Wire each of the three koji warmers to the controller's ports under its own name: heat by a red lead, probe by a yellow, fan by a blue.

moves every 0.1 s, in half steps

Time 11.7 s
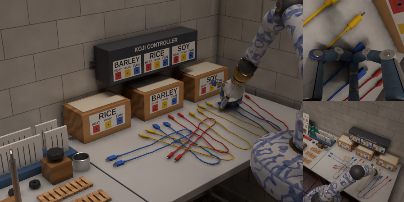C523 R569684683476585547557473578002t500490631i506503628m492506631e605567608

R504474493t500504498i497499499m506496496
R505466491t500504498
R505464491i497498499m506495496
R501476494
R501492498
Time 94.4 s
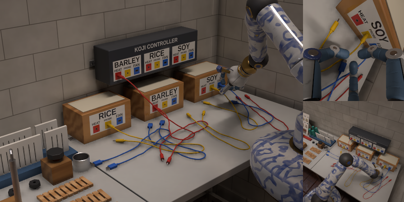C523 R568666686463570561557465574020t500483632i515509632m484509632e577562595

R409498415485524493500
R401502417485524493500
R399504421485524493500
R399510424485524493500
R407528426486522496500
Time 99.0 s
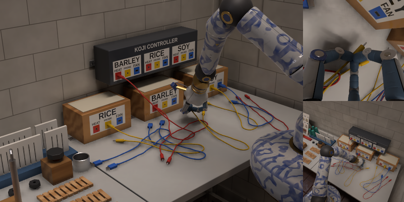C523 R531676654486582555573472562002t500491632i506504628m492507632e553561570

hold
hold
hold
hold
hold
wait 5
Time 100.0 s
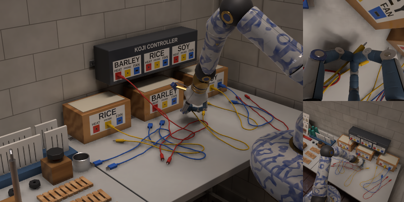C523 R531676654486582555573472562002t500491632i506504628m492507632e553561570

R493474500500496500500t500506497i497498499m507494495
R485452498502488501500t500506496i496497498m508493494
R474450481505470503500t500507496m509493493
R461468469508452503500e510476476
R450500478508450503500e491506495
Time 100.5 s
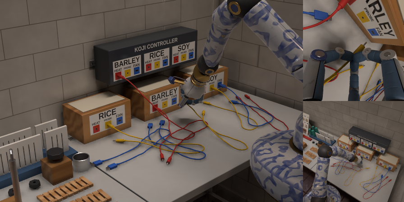C523 R523667649471580553556470577001t500492632i506504629m492507632e558554568

R446528500507458504500t500508494i494496496m510492491e475534517
R453542518504474505500t500509494i493496495m511491490
R467538527t500510493i492495494m513491489
R484524518
R496508507
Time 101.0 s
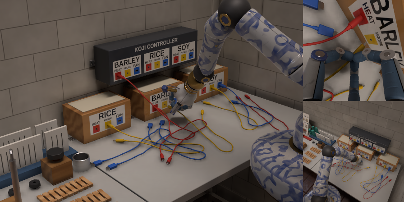C523 R514675653461578549544469584001t500492632i506504629m492507633e553563573

Rt500509494i493496496m511491491
R500500500500498500500t500507495i495497497m509492492
Rt500508495
hold
hold
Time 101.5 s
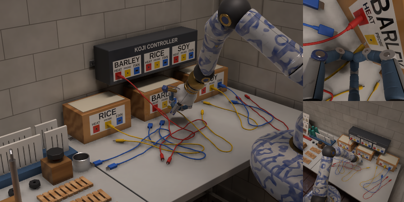C523 R514675653461578549543469585001t500492633i506504629m492507633e553563573

R499496506498504499500
R497494512498506499500
R495496516
R493498512500502500500
R493498512
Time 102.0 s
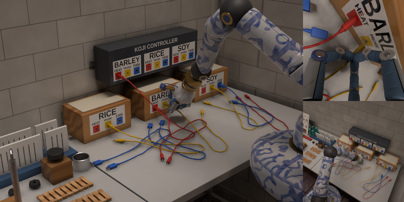C523 R513674656463579549545469584001t500492633i506504630m492507633e554563575

R493500507
R497500505
hold
R499498502
hold
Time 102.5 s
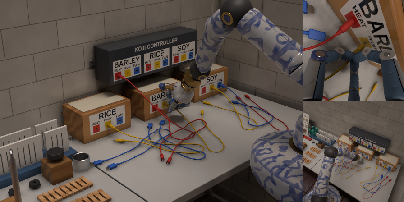C523 R512674657463579549546469584001t500492633i506504630m492507633e555564577

Ri494496496m510492491
Rt500510493i493495495m511491490
R500502500t500511492i491494493m513490488
R497504501506500506500
R496504500512500512500t500510493i493495495m512491490
R494502501515500514500t500508495i495496497m510492492
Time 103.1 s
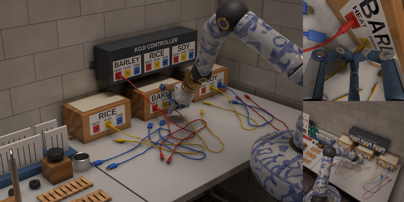C523 R512675657459575552547468582001t500492633i506504630m492507633e550567572

R495500504516500512500t500509494i494496496m511492491
R495498509511500509500t500510493i492495494m512491489
R492498509i493496494m511491490
R491500511502500501500i492495494m513491489
R490500513t500512492i491494493m514490488
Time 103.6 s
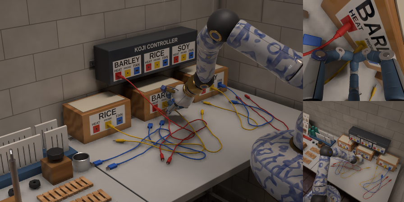C523 R511674659455568558549465580001t500492633i505504630m492507633e544572568

R490500513
R489500514
R485502517
R483502520
R480502521
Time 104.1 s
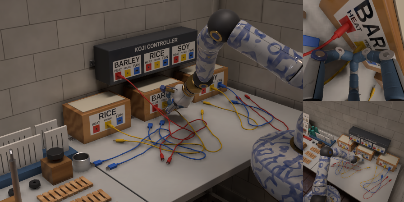C523 R510674659455568558549465580001t500491633i505503629m491506633e545572569

R498504503500500500500
R497502501
hold
R497502505
hold
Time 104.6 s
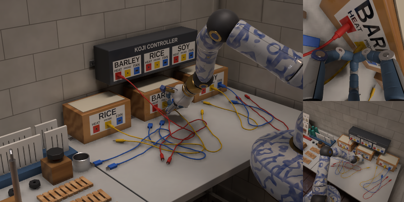C523 R510674659455568558548464580001t500492633i505504630m491507634e544572568

hold
R499502502
R501502498
R506502494
R508500491
R508500491500500500500t500511492
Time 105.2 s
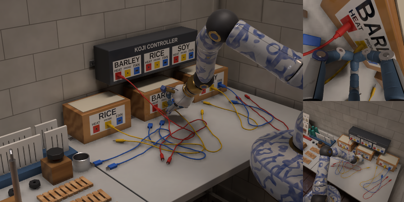C523 R511674659455568558549464580000t500493634i505504631m493507634e544572567

Rt500512491i490493492m515489487
Ri490493491
Rm514489487
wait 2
Rt500507493i493495494m510492490
Rt500499497i501500499m501496496
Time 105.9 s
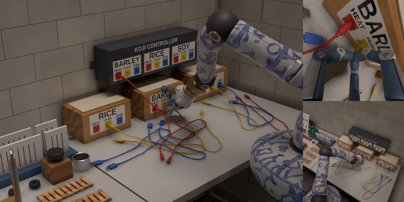C523 R511674658455568558549464580000t500493634i506504631m493507634e544572567

Rt500493499i506503501m495500498
Rt500492500i507504502m494501499
Rt500493500m493502500
Rt500497500m496501501
hold
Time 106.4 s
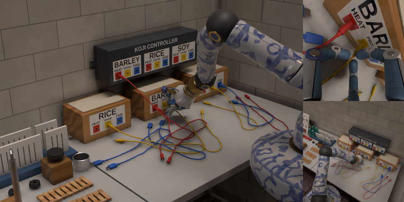C523 R512674658455568558549464580014t500485632i513507633m487507633e544572567

Rt500501500m501500500
R501500498m501500500
hold
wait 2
R512484488500502500500t500497500i503502500m497502500
R520466475497506498500
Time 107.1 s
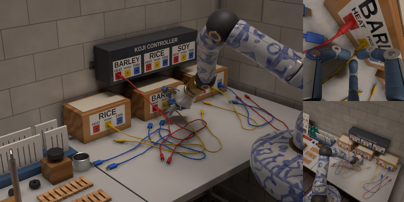C523 R513673657455568558549464580014t500485632i513508633m487507632e544570566

R522456457485514491500t500497500
R518462445473520483500
R508476453471520482500
R498488468474518484500
R491494480475518487500
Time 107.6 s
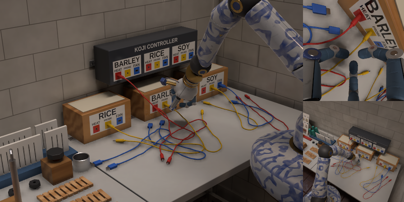C523 R516667645473583549557473578020t500482633i516509633m485509633e561553571

R484492483479528492500e566496576
R477494484483542494500e516514538
R472500485489550498500e473524502
R470502491497552501500
R472502497504554500500
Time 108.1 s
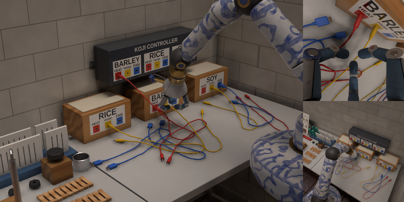C523 R511667641493589544581479555020t500482633i516509633m485509633e564556578

R471502501510554499500
R471504501513554498500
R471506501512554496500
R472514499510554495500
R474526496509552496500
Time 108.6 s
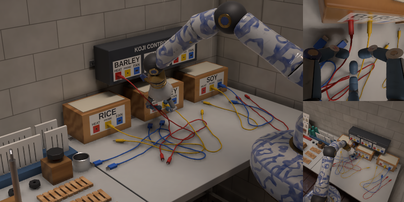C523 R504668641519585549596474508020t500482633i516509633m485509633e549570574

R477536491506544499500
R484540488500530500500
R494532491498516499500e490540513
hold
R501502498
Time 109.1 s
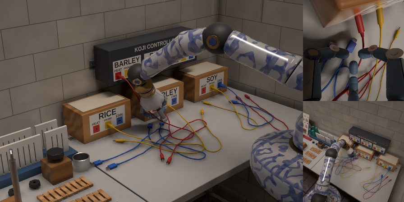C523 R501676639532584544595473484020t500482633i516509633m485509633e543583576

hold
hold
hold
R501500503t500496500i503501500m497502500
R502504504499500502500t500494500i505503500m495503500
R504508505499502502500
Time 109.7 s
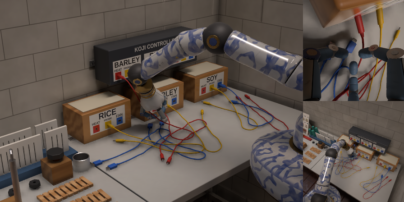C523 R501676639532584544595473484023t500480633i517510633m483510632e543583577

R506508506i503502500
R505508508
R505506508500502500500
R506508506
R504508505499502502500
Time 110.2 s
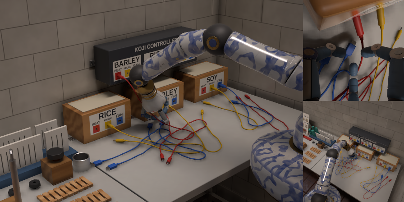C523 R502678641532584543595473482032t500476633i521512633m480512633e543585578

R506508506
R505508508
R503508507500502500500
R502510504
R502512504
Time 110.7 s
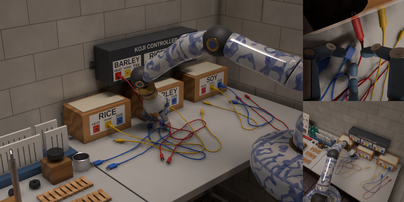C523 R503680642532585542595474481031t500476633i520512632m480512633e543586579

R502512504
R501512503
R500496500
hold
Ri501501501
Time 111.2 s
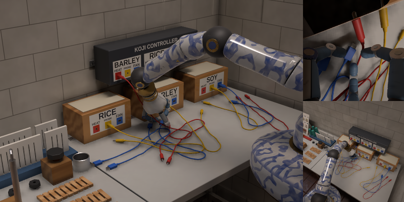C523 R503681642532585542595474481031t500476633i520513632m480512633e543587580

Ri502500501
hold
Ri502499501
hold
R502498501i502499501
R502492501
R501486503i502499501
R499482502i503498501
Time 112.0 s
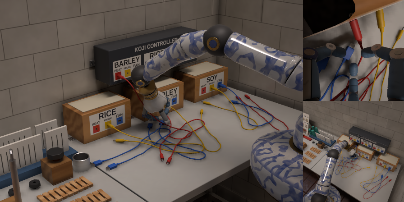C523 R503679643532585542595474481032t500476633i521512633m480512633e544586580

R500484500
Ri500499500
Ri499501499
Ri498501499
hold
R493500496502498501500t500505500i495498500m504497500
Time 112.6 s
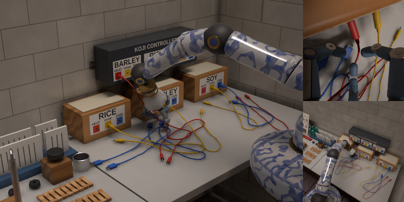C523 R503678643532585542595474481032t500476633i521512633m480512633e544585580

R481500486502492501500
R465500473502484501500m504497500
R449500461503476502500t500501499i497498498m503499498
R445502459505474503500t500506496i490494493m510495493
R458502465503478502500t500499500i499499500m501500500
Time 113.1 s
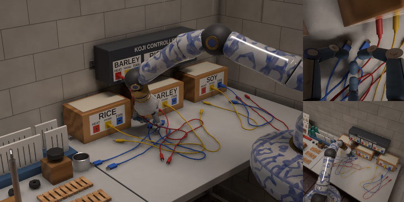C523 R492678635522584550597476497014t500483630i512507630m488507629e541584574

R473500479502486501500t500504498i493496497m507496497
R489500491t500498503i504502504m496502504
hold
Rt500498502
R500500500
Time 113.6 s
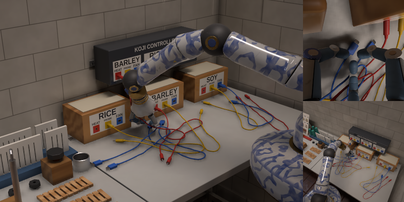C523 R490678633520584550597476501019t500482633i515508633m485509633e541583573

Ri501501500
R500502500499500502500t500497500i503502500m496502500
R502504504498502503500i503502500
R505504508494504506500
R505506508493506507500m499501500
R503506507494506506500
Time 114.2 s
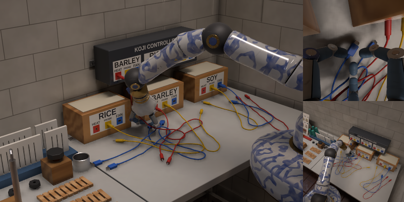C523 R490679634518586547598479500026t500479633i518510633m482510633e542583575

R503506507494506506500
R503506507494504506500
R502506504495502504500
R501508503
R499510502
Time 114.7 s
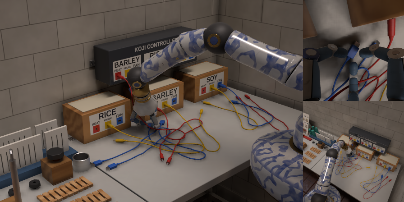C523 R491681635516589542599483497026t500479633i518510633m482511633e543584578

R499508502
R499506502
R502508501
R502508501
R500508500
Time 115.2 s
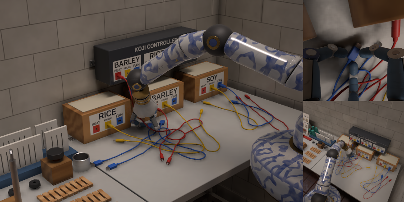C523 R491683635516589542599483497026t500479633i518510633m482511632e543585578

R500508500
R500510500
R500498500
Rm498499501
R499500502502500501500
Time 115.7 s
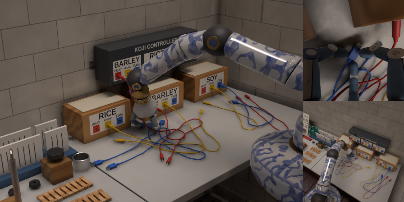C523 R491683635517590541599483497026t500479633i518510633m482511632e543586578

R500502500
hold
Rm499499501
R501502498501492498500t500501499i499499499m500499500
R500506496502478497500t500503498i496498497m503498498
R500510493505468496500t500502500i498499500m502499500
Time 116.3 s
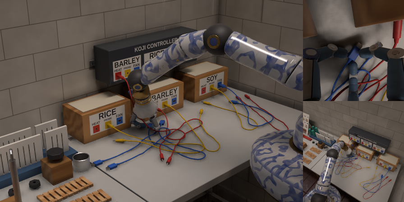C523 R491684635514589543598482503024t500480632i517510632m483509632e543584578

R503512492509464494500t500504501i496498501m504498501
R504514493511464490500
R505516496515464488500t500504500i496498500m502499501
R506516499515472491500t500504500i495497500m502499502
Rt500504501i495497500m502499502
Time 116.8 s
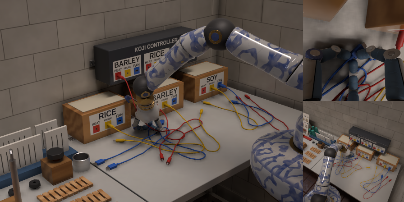C523 R490684633507585552592474530011t500486632i512507633m489506630e543580574

Rt500504501i496497500m502499502
Rt500499500i498499499m499501501
Rt500502498i494497497m502499499
Rt500503498i492496496m503498498
hold
hold
